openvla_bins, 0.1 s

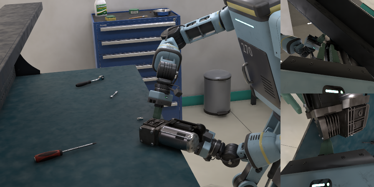R 61 115 1602, -21 98 0, -54 -12 -83, 0. L 162 152 1576, -90 -40 15, -36 52 -77, 16. Base. Camera 697, -5 -94 -34

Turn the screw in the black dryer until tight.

128 128 128 128 128 128 0 129 127 129 167 145 124 55 128 128 128
